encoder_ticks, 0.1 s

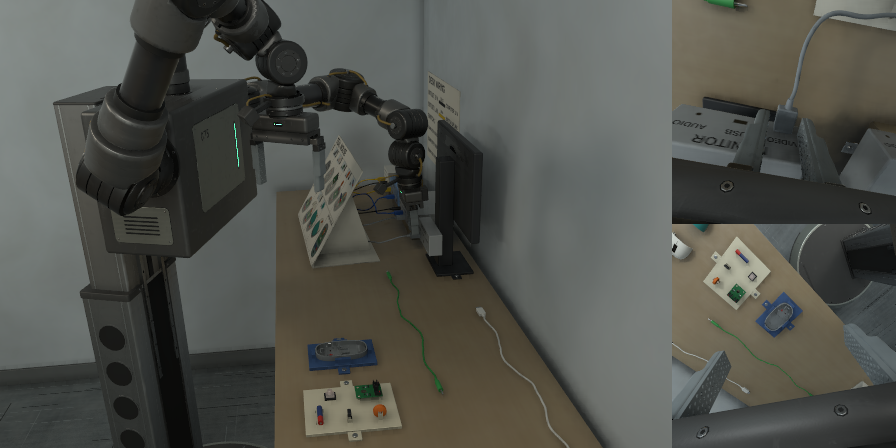R joints 147 17 -103 135 -50 41 141, 305 -97 412, 0 0 -100, -97 23 0, 110. L joints 88 67 -105 106 -71 -9 146, 452 478 99, 8 3 -100, -31 95 0, 29. Torso joints 729. Base. Camera 662 -1139 755, -24 90 -37, 97 24 -4
3723,2241,879,3588,1477,2513,3649,110,3052,2811,851,3250,1239,1941,3707,29,729,0,0,2048

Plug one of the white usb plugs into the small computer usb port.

3723,2241,879,3588,1477,2513,3647,110,3064,2795,860,3272,1214,1953,3707,29,729,0,0,2048
